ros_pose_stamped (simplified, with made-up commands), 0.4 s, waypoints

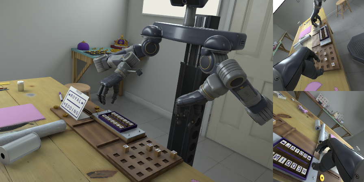R 450 -92 121, 15 1 -99, 99 0 15, 39, tips 15 15 125, 24 69 125, 6 69 125, -10 40 66, -21 39 59. L 416 330 184, 0 0 -100, -31 95 0, 13, tips 15 -27 124, 15 -67 126, 7 -44 74, -10 -40 66, -21 -39 59. Base. Camera 1062 742 530, -66 -69 -32, -74 66 10
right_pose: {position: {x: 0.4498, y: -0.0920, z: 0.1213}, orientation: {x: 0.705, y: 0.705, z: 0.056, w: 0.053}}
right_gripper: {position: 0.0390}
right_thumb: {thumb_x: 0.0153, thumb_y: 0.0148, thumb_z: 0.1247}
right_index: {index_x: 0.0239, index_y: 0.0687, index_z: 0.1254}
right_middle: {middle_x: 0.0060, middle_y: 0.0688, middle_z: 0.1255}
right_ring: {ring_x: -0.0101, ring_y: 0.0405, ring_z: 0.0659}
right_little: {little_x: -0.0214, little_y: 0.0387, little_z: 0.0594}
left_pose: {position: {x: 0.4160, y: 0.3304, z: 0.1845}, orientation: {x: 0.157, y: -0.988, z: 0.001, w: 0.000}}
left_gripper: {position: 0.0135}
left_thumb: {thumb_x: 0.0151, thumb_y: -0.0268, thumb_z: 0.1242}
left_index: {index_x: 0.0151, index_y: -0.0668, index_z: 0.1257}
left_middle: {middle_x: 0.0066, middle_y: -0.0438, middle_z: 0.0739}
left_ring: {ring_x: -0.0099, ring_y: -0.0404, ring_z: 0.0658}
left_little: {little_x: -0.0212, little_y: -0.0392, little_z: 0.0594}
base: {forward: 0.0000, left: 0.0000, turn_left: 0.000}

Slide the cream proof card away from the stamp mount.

right_pose: {position: {x: 0.4573, y: -0.1293, z: 0.1382}, orientation: {x: 0.704, y: 0.705, z: 0.058, w: 0.054}}
right_gripper: {position: 0.0227}
right_thumb: {thumb_x: 0.0153, thumb_y: 0.0258, thumb_z: 0.1247}
right_index: {index_x: 0.0234, index_y: 0.0619, index_z: 0.1249}
right_middle: {middle_x: 0.0060, middle_y: 0.0623, middle_z: 0.1249}
right_ring: {ring_x: -0.0102, ring_y: 0.0405, ring_z: 0.0661}
right_little: {little_x: -0.0208, little_y: 0.0386, little_z: 0.0591}
left_pose: {position: {x: 0.4161, y: 0.3305, z: 0.1839}, orientation: {x: 0.157, y: -0.988, z: 0.001, w: 0.000}}
left_gripper: {position: 0.0125}
left_thumb: {thumb_x: 0.0153, thumb_y: -0.0268, thumb_z: 0.1242}
left_index: {index_x: 0.0150, index_y: -0.0665, index_z: 0.1257}
left_middle: {middle_x: 0.0066, middle_y: -0.0439, middle_z: 0.0741}
left_ring: {ring_x: -0.0099, ring_y: -0.0409, ring_z: 0.0654}
left_little: {little_x: -0.0209, little_y: -0.0391, little_z: 0.0595}
base: {forward: 0.0002, left: -0.0002, turn_left: 0.000}
